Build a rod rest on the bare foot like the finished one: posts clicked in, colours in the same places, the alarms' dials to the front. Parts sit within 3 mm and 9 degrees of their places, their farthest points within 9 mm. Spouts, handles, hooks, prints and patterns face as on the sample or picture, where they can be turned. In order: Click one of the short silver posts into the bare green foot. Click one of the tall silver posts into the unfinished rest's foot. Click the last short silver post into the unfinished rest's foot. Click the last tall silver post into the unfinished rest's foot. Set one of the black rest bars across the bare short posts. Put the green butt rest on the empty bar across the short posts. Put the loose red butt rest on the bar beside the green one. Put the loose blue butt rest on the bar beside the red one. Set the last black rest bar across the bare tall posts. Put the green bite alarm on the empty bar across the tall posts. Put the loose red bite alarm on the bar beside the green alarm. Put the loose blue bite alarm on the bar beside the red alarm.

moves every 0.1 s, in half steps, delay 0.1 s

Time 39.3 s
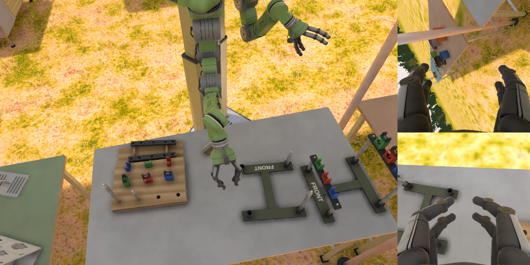C554 R504744364514578439402501478034t518475646i518525646m482525647r482475646e495720474 L619715523572563471452575546126t518574647i518426647m482426647r482574647e554733587

R390500510499524502500
R390500510499524502500
R390500510499524502500
R390502510500522500500
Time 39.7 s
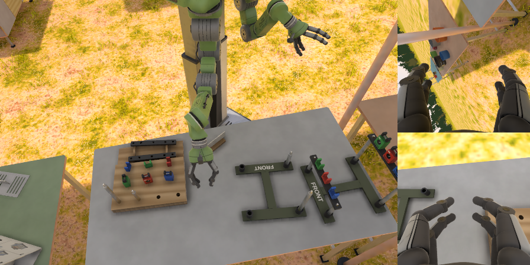C554 R481744366504578437400500494034t518475646i518525646m482525647r482475646e490721477 L619715523572563471452575546126t518574647i518426647m482426647r482574647e554733587

R390504510500522500500
R392502511499522502500
R390502513500520503500
R390504513502520501500
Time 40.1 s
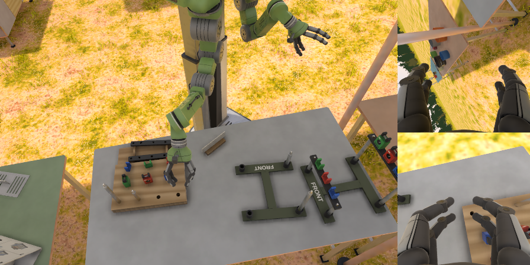C554 R457745368494578437400501510034t518475646i518525646m482525647r482475646e485720476 L619715523572563471452575546126t518574647i518426647m482426647r482574647e554733587

R392506514500518500500
R391510516499518502500
R392512517499516502500
R396518519499512502500
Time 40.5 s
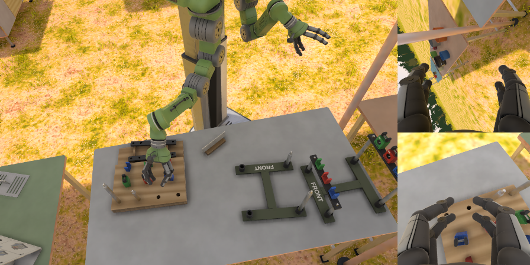C554 R433747370486578439403501523034t518475646i518525646m482525647r482475646e479719474 L619715523572563471452575546126t518574647i518426647m482426647r482574647e554733587

R399526522499508502500
R418534519
R448536509
R474528501
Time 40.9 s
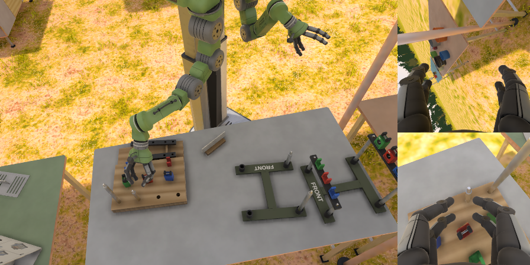C554 R414753374484578439404501527034t518475646i518525646m482525647r482475646e471719472 L619715523572563471452575546126t518574647i518426647m482426647r482574647e554733587

R490514500
hold
hold
hold
